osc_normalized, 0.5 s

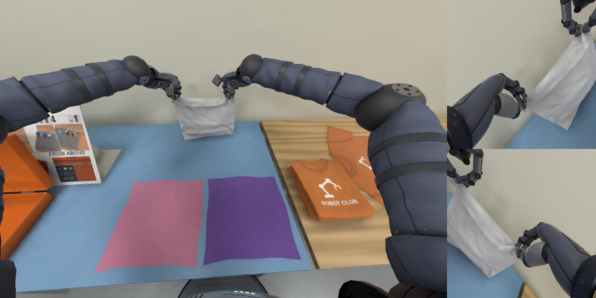R 736 -59 231, 31 2 -95, 90 32 30, 0, tips 16 44 122, 23 58 125, 6 56 124, -10 43 56, -22 42 51. L 736 169 230, 31 0 -95, -90 31 -29, 0, tips 16 -45 121, 23 -58 124, 6 -57 123, -10 -43 56, -22 -42 51. Base. Head -3 46. Camera 131 -4 533, 70 -4 -72, -5 -100 0

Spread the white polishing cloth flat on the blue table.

[0.234, 0.009, 0.187, -0.002, -0.084, 0.002, 1.00, 0.000, 0.000, 0.000, 0.000, 0.000, 0.000, 0.000, 0.000, 0.000, 0.000, 0.000, 0.000, 0.000, 0.000, 0.000, 0.225, 0.008, 0.186, 0.002, -0.085, 0.008, 1.00, 0.000, 0.000, 0.000, 0.000, 0.000, 0.000, 0.000, 0.000, 0.000, 0.000, 0.000, 0.000, 0.000, 0.000, 0.000, 0.000, 0.000, 0.000, 0.000, 0.000]
